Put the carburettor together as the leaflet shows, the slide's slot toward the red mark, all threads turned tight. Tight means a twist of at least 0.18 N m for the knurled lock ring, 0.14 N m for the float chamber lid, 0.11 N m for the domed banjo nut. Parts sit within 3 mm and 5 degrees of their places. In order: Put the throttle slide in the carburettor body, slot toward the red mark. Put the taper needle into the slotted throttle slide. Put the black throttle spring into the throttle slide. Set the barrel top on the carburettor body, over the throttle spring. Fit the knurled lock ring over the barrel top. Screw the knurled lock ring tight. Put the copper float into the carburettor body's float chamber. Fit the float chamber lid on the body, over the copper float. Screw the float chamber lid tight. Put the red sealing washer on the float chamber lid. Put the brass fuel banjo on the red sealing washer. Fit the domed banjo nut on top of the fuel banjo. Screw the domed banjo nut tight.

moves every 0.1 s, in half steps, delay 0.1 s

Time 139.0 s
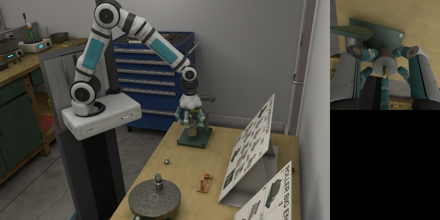C527 R519679559500600501415501448063t500461647i538487647m523532647r477532647l462488647e440551562

R500496500500474500500
R498498499500484500500
hold
hold
hold
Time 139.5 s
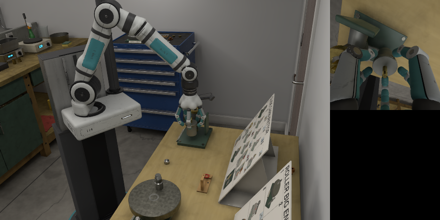C527 R519679559500600501424500435063t500461647i538487647m524532647r477532647l462488647e440551562

Rt500504500i496502500m497497500r502497500l504501500
Rt500505500i495502500m497496500r503496500l505501500
Rt500505500i495502500m497496500r503496500l505501500
Ri494502500m497496500r503496500l505502500
Rt500503499i495502499m497497499r502497499l504501499
Rt500509497i488504495m493490496r507491496l511504496
Rt500514494i481506491m489485492r511485492l518506492
Rt500515494i480506490m488484491r512484491l519506491
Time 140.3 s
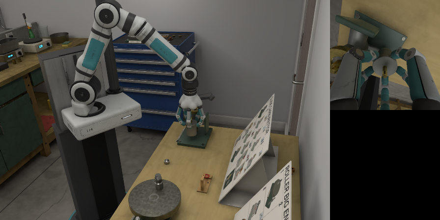C527 R519679559500600501424500435052t500466647i532489647m520527647r480527646l468490647e440551562

R497498501500506500500i481506491
R497496501500516500500
R497496501500522500500r510484492
R497496501500524500500i481508491l518504492
R498496499500526500500
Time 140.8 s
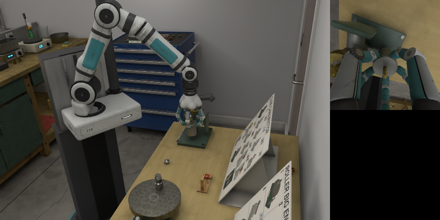C527 R519679559500600501417500444051t500466646i532488646m521526646r482528646l468491646e440551562

R498496499500528500500m487486492r508483492l518503492
R498496499498522499500
Ri482511491m485487492l519500492
R497496501i483513492m484488492r506481492l520498492
hold
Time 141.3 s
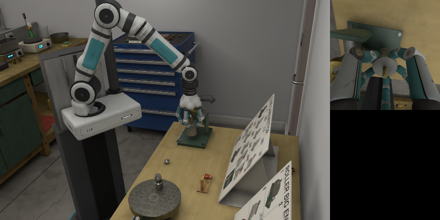C527 R519679559500600500410500457051t500466646i531487646m522525646r483529646l467493646e440551562

Ri484514491m483489492r505480492l521497492
hold
Ri484514491m483489492r504480492l521496492
hold
hold
Ri484514491m483489492r503479492l521495492
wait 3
Ri483510492m483489492l521497492
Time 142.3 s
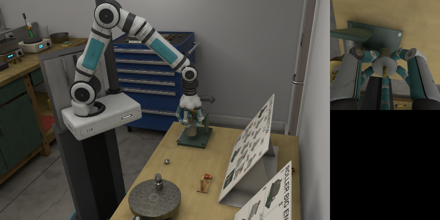C527 R519679559500600500410500456051t500466646i532492646m520526646r481528646l469487646e440551562

Ri483509492l519503492
R497498501500500500500
hold
Ri483507492m486487492l519505492
hold
Rm487487492l518506492
Rt500510496i488505495m491490495r504485495l513505495
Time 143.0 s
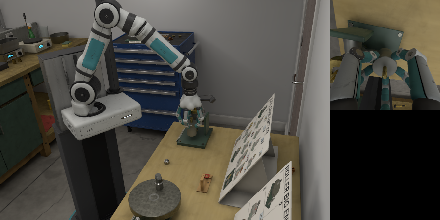C527 R519679558500600500411500455051t500466646i532492646m518528646r481528646l469487646e440551562

Rt500503499i496502499m497497499r501495499l504501499
Rt500499500i501500500m500501500r499500500l500499500
Rr499500500l500499500
Rt500499500m500501500r499500500l500499500
Ri500500499r499500500l499499500
Rt500497500i502500500m501502500r498502500l497499500
Rl497498500
Ri502500500
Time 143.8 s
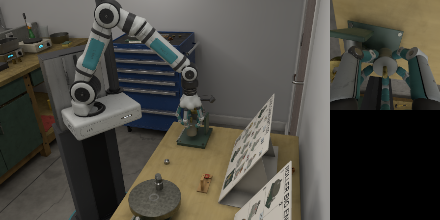C527 R519679559500600500410500456056t500464647i535490646m520529646r480530647l467486646e440551562

Ri501500500l498499500
hold
hold
Rl499499500
Rl499499499
Rl500499499
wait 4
R498498499
R498500499
Rl500498501
hold
Rl501499501
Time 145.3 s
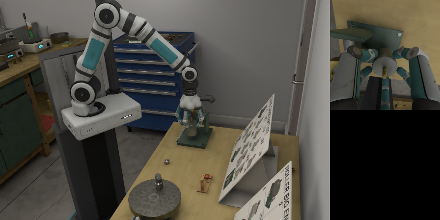C527 R519679559500600500410500456060t500461647i536490646m521531647r479532647l464485645e441551562

R498498499
R498486499l502499500
R498466499
R497440501
R497420501
R497420501i500499500l500501500
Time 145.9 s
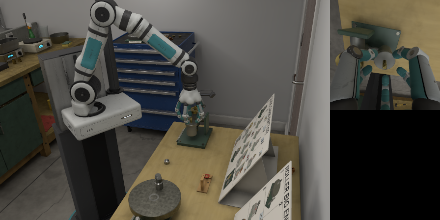C527 R519671558500600500410500456060t500461647i536490646m521531647r479532647l465484646e436549562

R498438499m501500500r499500500l499503500
R498464499i501498500l498503500
R498484499m502500500r499500500l498503500
hold
hold
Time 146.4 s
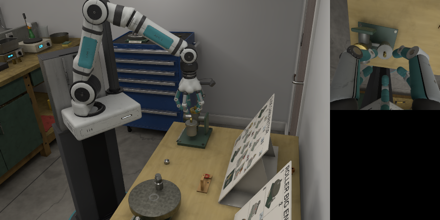C527 R519659558500600500410500456061t500461647i537489646m522531647r478532647l464487647e430547562

hold
Rt500496501i505498502m502503501r497503501l495498502
Rt500483504i524492504m510514504r490513504l478493504
Rt500466504i548484499m520527504r480527504l452485499
Rt500458500i559481489m526536499r477532500l441481489
Rt500465496i547484484r479529496l451484484
Rt500482495m512517495
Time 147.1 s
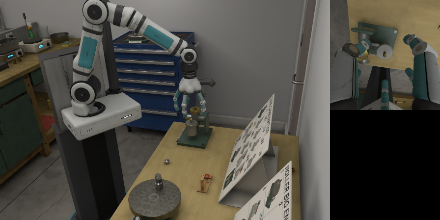C527 R519659558500600500410500456122t500429651i580474648m541555651r460555651l421474649e430547562

Rt500492497i513496491l487496491
Ri510497492l493498494
Rt500499500
Rt500501500m499500500l494498495
R497486501t500507500m497497500r502497499
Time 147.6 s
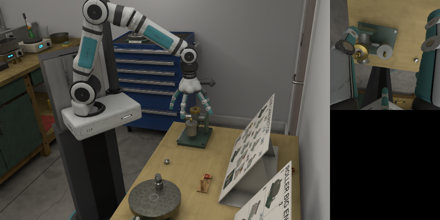C527 R519659558500600500410500456158t500409646i611464631m552572646r448572647l392465634e430547562

R498464499t500510500m495494500r504495500
R498466486497486489500t500512500m495492500r505492500
R499488468491466473500t500510500m494491500r506492500
R498510452485452460500t500507500m494491500r506491500
R499524441478446452500t500505500m494491500r506492500
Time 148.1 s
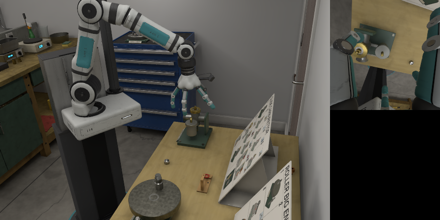C527 R519655555509600498416507446140t500423647i612464630m546563647r453564647l387463629e423545562

R502532440472442454500t500504500m494491500r506491500
R503534438467444460500t500505500m493491500r506491500
R503534438466446471500t500507500m493491500r506491500
R505532439466448487500t500508500m493491500r507491500
R505532437464448499500t500508500m493490500r507491500
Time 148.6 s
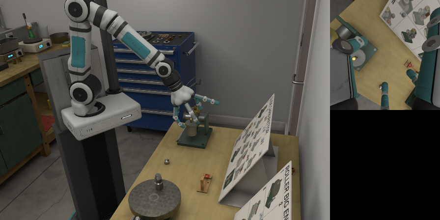C527 R521662539548587489459511410113t500432647i612464630m536550647r462551647l387463629e414543561

R507534434464448508500t500508500m493490500r507491500
R506534431464446513500t500508500m493490499r507491500
R507536429462442516500t500508500m493491495r507491497
R507538425460438520500t500509500m493491491r507490493
R508540421460434524500t500510499m493491488r507490489
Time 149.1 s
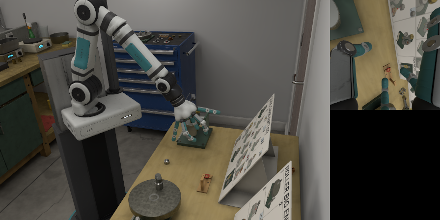C527 R524672522548587485508479403081t500445647i612464630m526535645r473538647l387463629e426546555

R508542419462432525500t500510498m494491491r506491489
R510544420471436530500t500511494m494492494r506492492
R510548424488444541500t500511491m498497498r506492496
R509548430502456548500t500511488m498497499r502497498
R509546439511468548500t500510492m498497500r502497500
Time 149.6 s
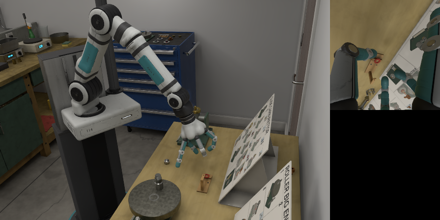C527 R527683503535592485562465430051t500459643i612464630m517523633r482525634l387463629e442555543

R508536455515478541500t500510496r502498500
R504524471514486530500t500504501m500499500r501499500
R500512482509490518500t500499501i498500501m498497498r503497498l502501502
Rt500496499i500500499m499499500r501499500l501500500
Rt500500498l500500499
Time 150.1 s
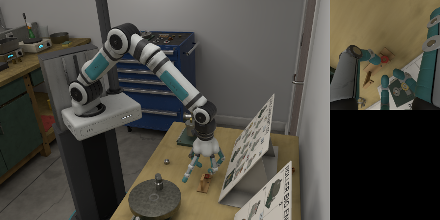C527 R528694490500600500585500448036t500472634i612464630m515520632r485520632l387463629e457570531

R496498503t500505499l499500499
Rt500505498i501500500m499498499r501498499l499500500
Rt500501500i501500500m500501500r499500500l499500500
R498500499t500501500m500501500r499500500
R497516501
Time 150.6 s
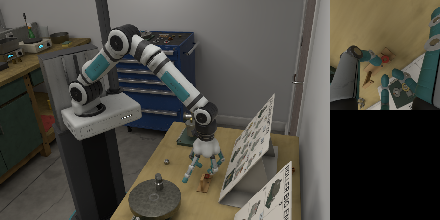C527 R528694490500600500585500448032t500475632i613463629m514519632r486519632l387463629e457570531

R497534501
R497542501t500501500
R498538499
R498524499498498499500
R497506501
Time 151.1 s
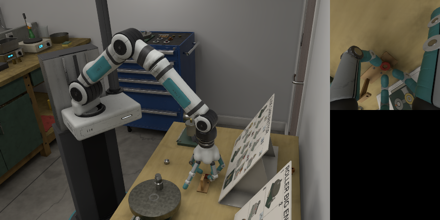C527 R528702490500600500585500448033t500475632i613464629m514520633r485519632l387463629e460574529

R496498503500500500500
hold
Rt500501500m500499500r501499500
Rt500504500m498496500r503496500
hold
Rt500504500m498496500r503496500
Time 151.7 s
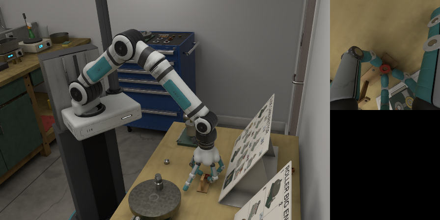C527 R528703490500600500586500448032t500476632i613464629m514520632r486519633l387463629e461574529

Rt500504501m498496501r503496500
Rt500504500m497497500
Rt500500499i499500501m499499499r501499499
Rt500502498i495501504m498498498r502498498l503501503
Ri494502505l505502505
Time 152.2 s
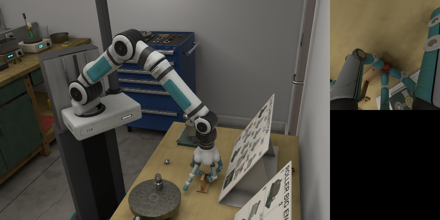C527 R528703490500600500586500448019t500482632i613464629m510514632r489514633l387463629e461574529

Rt500501500i494502505m499499500l506502505
Ri494502505
Ri495502504r501499500
Ri496501503l504501503
R498496499
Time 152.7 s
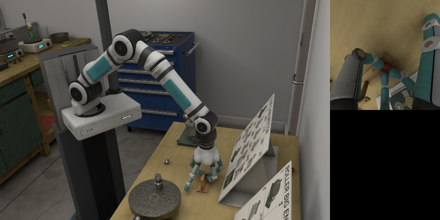C527 R528703490500600500586500448018t500482632i605466636m510514632r490513632l393466635e461574529

R498480499t500502499i498501501l505501503
R498458504500498500500i498501501m499499499l503501502
R494442520500482500500i498501501m499498499l503501502
R491436543500464500500i498500501r501498499
R490440567500444500500t500502499l502501501
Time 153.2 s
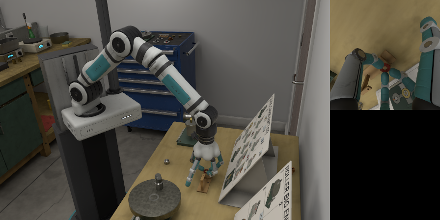C527 R528696491500600500588500453018t500482632i601468638m510514632r490513633l399467638e458570531

R488448584500428500500i498500501l502501501
R485452589500420500500
R485452589500420500500i498501501l501500501
R485450589502420501500
R484452591502420501500
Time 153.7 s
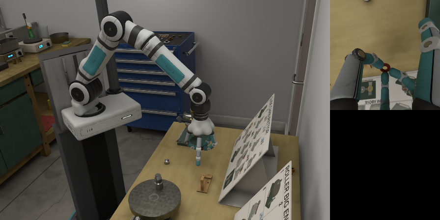C527 R525683510500600499600500508018t500482632i599468639m510514632r491513633l401468640e449558544

R484452591502420501500
R486452592500420500500
R486454592500422500500
R486460592502426501500
R484482591502444501500
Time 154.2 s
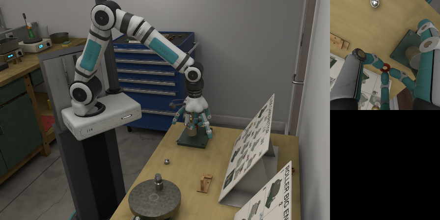C527 R522671534500600499568500574018t500482632i597468640m510514632r491513633l402468640e438551556

R485504589502466501500
R487516572502484501500
R492516550501494498500
R493512526
hold
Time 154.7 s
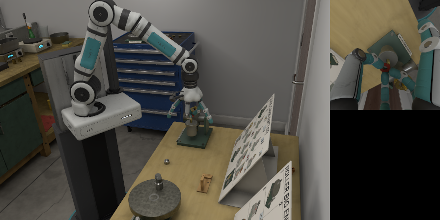C527 R519670557500600500536500593018t500482632i597468640m510514632r491513633l402468640e435549562

R497498501
hold
hold
R499504502499500497500
R499512502499500493500
R497520501
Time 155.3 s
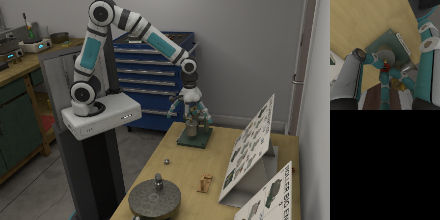C527 R519671559501600500536500593018t500482632i597468640m510514632r491513633l402468640e435549562

R498524499499502497500t500503498i500500501m499497498r500498499l501500500
R498528499
R498528499
R498518499
hold
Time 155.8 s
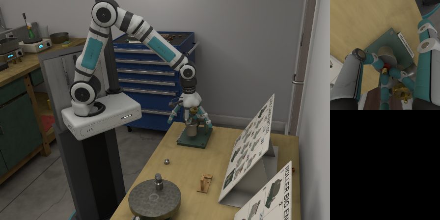C527 R519678559503600499537500593018t500482632i598468641m510513632r490513633l403468641e438550562

hold
Rt500502499m499498499
Rt500501500m500499500r500499500
Rt500499500m500501500r500501500
hold
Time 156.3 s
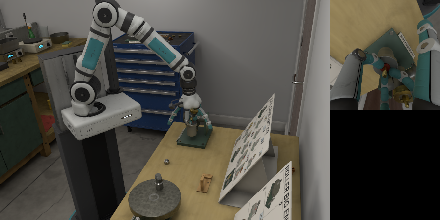C527 R519679559504600499537500593018t500482632i598468641m510513632r490513633l403468641e439550562

Rt500498500m501501500r499501500
Rt500496500i507498495m503504500r497505500l493498496
Ri511497492l490497493
Ri512496491l489497492
R497496501i509497493l491497493
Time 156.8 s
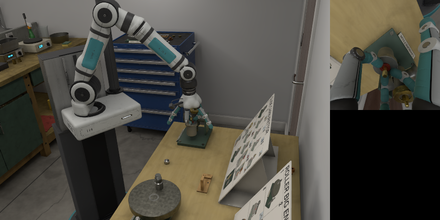C527 R519679559504600499537500593025t500479632i603467638m512516632r488516633l397467637e439550562

R497484501i505498495l494498495
R496466500i503499497l496499497
R496440500
R496422500501502498500i504499496l497499497
R484422501501512489500i504499496l498499498
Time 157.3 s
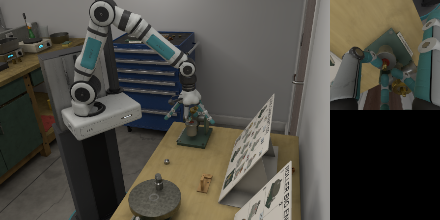C527 R519674559504600499537500593028t500478632i610464632m513517632r487518633l389464631e434548562

R470432502502528479500
R453448505505542469500
R444464504510548463500
R444476504512546464500
R453482503511540470500
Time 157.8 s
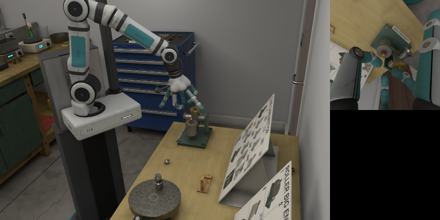C527 R512657559522598499556488582028t500478632i610464632m513517632r487518633l387463629e408542564

R467486503509528478500
R479490501507518486500
R489496499505508494500
hold
R498498499500500500500
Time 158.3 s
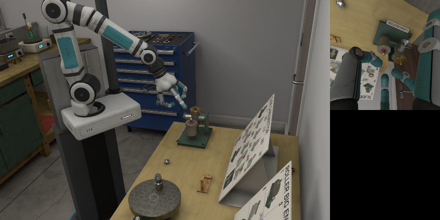C527 R504653560543590499572467561028t500478632i610464632m513517632r487518633l387463629e390543564

R498498499
hold
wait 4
R499500497
hold
hold
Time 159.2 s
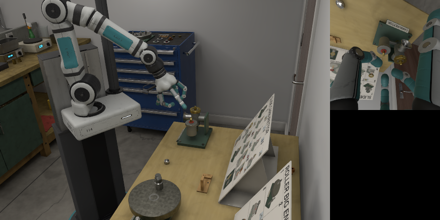C527 R504653560542591498572467561028t500478632i610464632m513517632r487518633l387463629e390543564

hold
Rt500498502i501499498m501502502r499502502l501500501
Rt500485511i496501503m508512511r492512510l507502506
Rt500464517i487504509m523532517r477532517l516505512
Rt500443513i481506512m534547513r466546513l523508515
Rt500452504i483506509m531543503r469543503l521507512
Rt500467497i490503504
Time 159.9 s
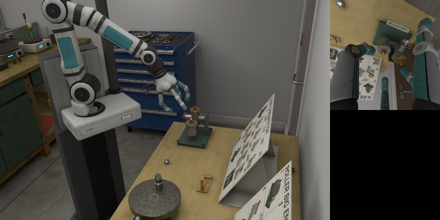C527 R504653560542591498572467561076t500453647i599468640m527537647r473537647l397466637e390543564

Ri497501500
Ri502499497
hold
Rt500498499i501500499m499500500r500499500l499500499
Rt500505502i501500499m498497501r502497501l504501501
